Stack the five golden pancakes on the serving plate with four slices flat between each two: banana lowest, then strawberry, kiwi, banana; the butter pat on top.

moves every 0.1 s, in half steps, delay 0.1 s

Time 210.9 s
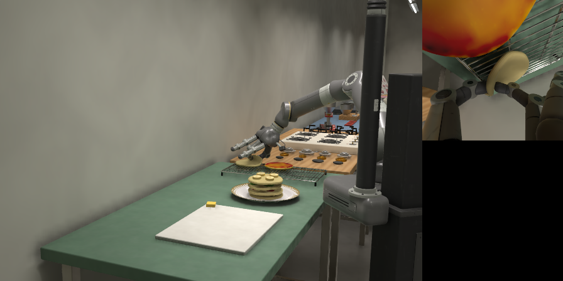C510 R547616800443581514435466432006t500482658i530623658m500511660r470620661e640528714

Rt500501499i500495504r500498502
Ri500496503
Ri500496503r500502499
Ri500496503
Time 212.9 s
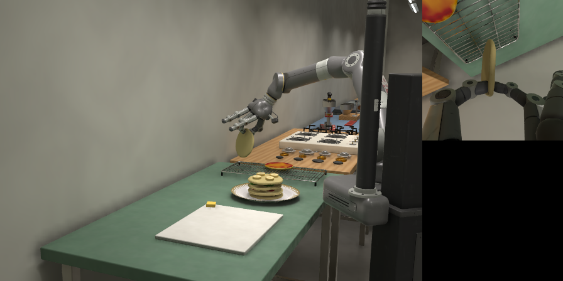C510 R536582788443581514435466432004t500482658i530623659m500510660r470621660e635508702

Ri500499500
hold
hold
hold
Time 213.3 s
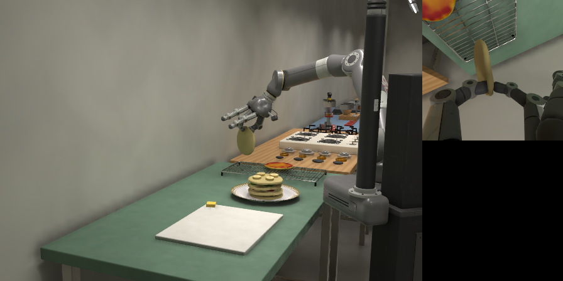C510 R536581788443581514435466432004t500482658i530621659m500510660r470621660e635508702

Ri500501500
hold
hold
hold
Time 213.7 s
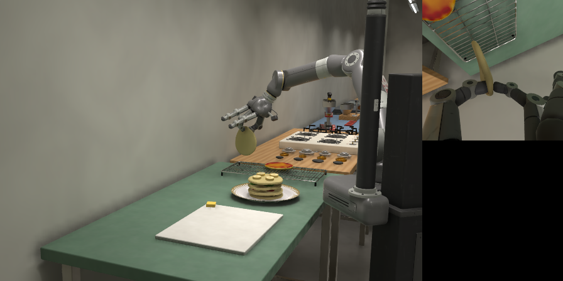C510 R536581788443581514435466432004t500482658i530623659m500510660r470621660e635508702

hold
hold
R500500492499498498500
R501498481498498499500
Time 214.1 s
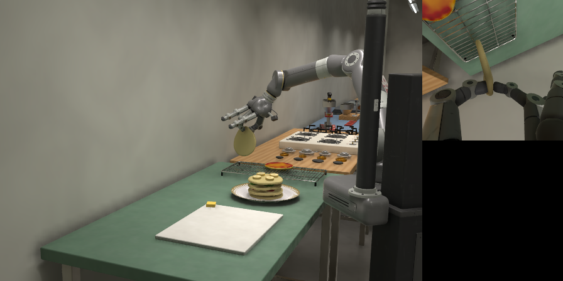C510 R536581788443581513435466432004t500482658i530622659m500510660r470621660e635508702

R499496467497496497500
R501494454496494495500
R500492435495492495500
R500492419494492493500
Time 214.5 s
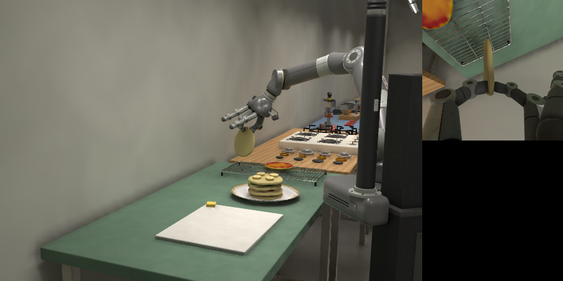C510 R536580777445583509437466430004t500482658i530622659m500510660r470621661e636503697

R498492407493490491500
R500492398491488490500
R499490394489486491500
R499490394491486490500
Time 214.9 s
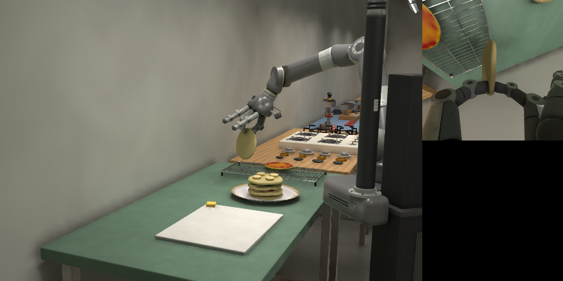C510 R537578755451587500441466427004t500482658i530622659m500510660r470621661e638493687

R499490394491486490500
R499490394491486490500
R499490394491486490500i500500499
R499490394491486490500
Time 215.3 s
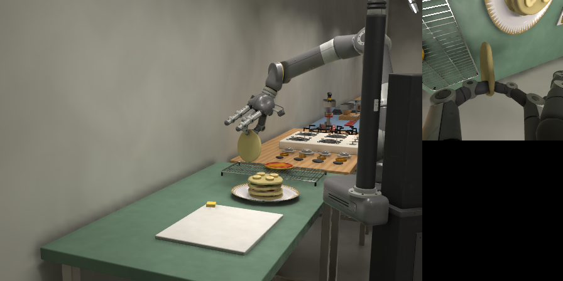C510 R537577734457590492445466423004t500482658i530622659m500510660r470621661e638485676

R499490394491488490500i500500499
R499490394491488490500i500501500
R499490394493486490500
R497490395493486490500
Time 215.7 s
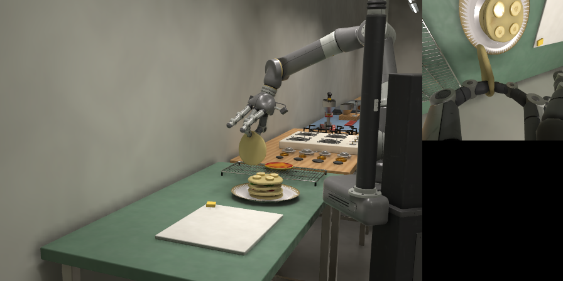C510 R537575711465592483450466420004t500482658i530623658m500510660r470621661e636479664

R496490393490486488500i500499500
R496490393490486488500
R499490394493486490500i500501499
R499490394493488490500
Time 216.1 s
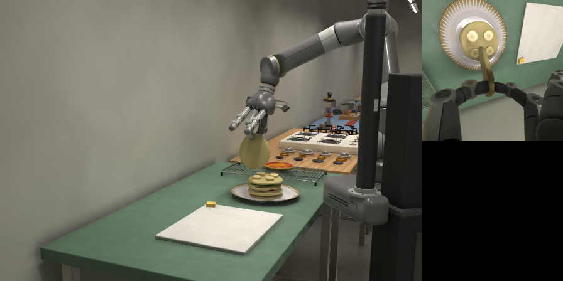C510 R538573684476594475456466417004t500482658i530619662m500510660r470621661e633475652

R498492399493488490500
R502500414493488490500
R512518455496490493500
R521536500496494495500
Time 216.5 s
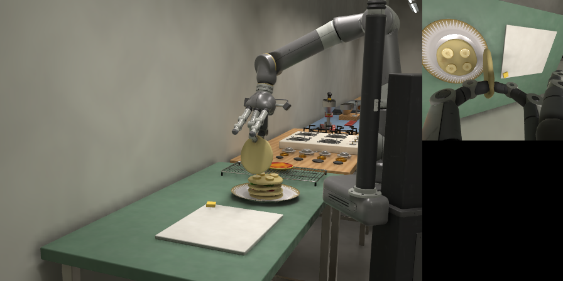C510 R538573666484594470460466415004t500482658i530621661m500510660r470621661e631473644

R523542531
R523540543
R520538542
R520536542
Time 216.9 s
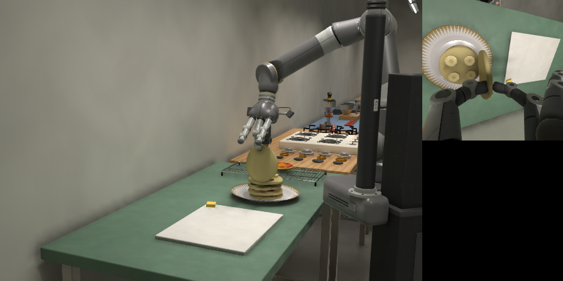C510 R544583674486594468461466414004t500482658i530621660m500510660r470621661e633475655

R518534543
R520534540
R519536538
R517536539
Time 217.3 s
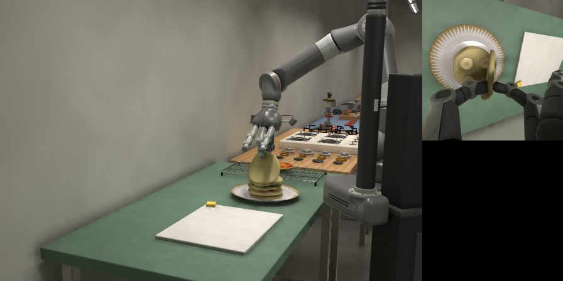C510 R548590682486594468461465415004t500482658i530621660m500510660r470621661e634479664

R517536539
R517534537
R515532531
R511526524i500503497r500503497
